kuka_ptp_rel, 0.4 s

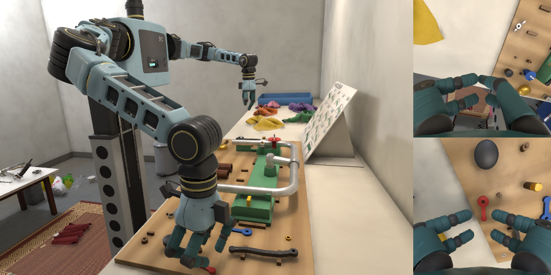R joints 65 65 -94 57 -84 62 101, 459 -542 37, 0 0 -100, 34 94 0, 26, tips 19 -22 109, 19 21 109, -19 21 109, -19 -21 109. L joints 80 81 -92 113 -97 79 -42, 406 360 162, 0 0 -100, 25 -97 0, 0, tips 1 0 132, 19 -13 105, -19 -13 105, -19 13 105. Torso joints 748. Base. Camera 596 -900 364, -30 92 -26, 95 30 -6

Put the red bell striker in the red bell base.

R: PTP_REL {A1 -2.78, A2 -2.37, A3 -0.14, A4 -2.80, A5 0.77, A6 -2.54, A7 -2.06}
R: GRIP(26.2)
